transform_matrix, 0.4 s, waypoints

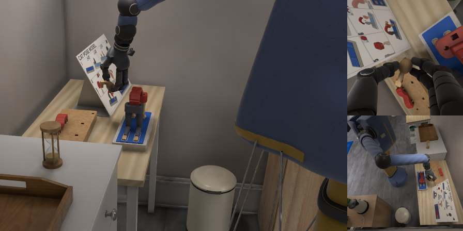R 895 -180 175, 35 -7 -93, -93 11 -36, 24, tips 0 -24 176, 15 23 178, -15 22 178. Base. Camera -240 1053 801, 50 -76 -41, -82 -57 6
matrix: -0.125 -0.928 0.351 0.895 -0.992 0.108 -0.065 -0.180 0.022 -0.356 -0.934 0.175; gripper: 0.024; thumb: 0.000 -0.024 0.176; index: 0.015 0.023 0.178; middle: -0.015 0.022 0.178
base: 0.000 0.000 0.000

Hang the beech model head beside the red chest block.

matrix: 0.315 -0.885 0.342 0.839 -0.948 -0.311 0.068 -0.247 0.047 -0.345 -0.937 0.217; gripper: 0.009; thumb: 0.000 -0.010 0.171; index: 0.015 0.013 0.175; middle: -0.015 0.010 0.174
